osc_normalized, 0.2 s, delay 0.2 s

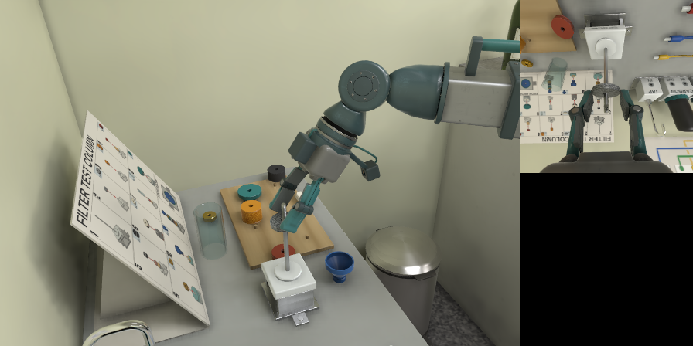R 385 594 185, 1 57 -82, -100 0 -1, 44. Camera -158 760 600, 84 -20 -51, -28 -96 -8

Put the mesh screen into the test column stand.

[0.000, 0.000, -0.188, 0.000, 0.000, 0.000, 0.30]
